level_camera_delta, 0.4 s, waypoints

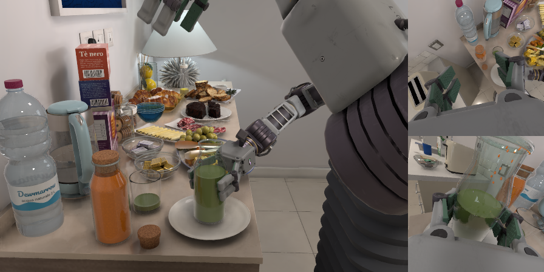R 8 381 703, -62 22 -76, -77 0 63, 76. L -56 16 576, -52 83 20, 37 0 93, 84. Camera 489, 0 35 94, 100 0 0

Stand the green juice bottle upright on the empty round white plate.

R501510500500500500490 L500500500
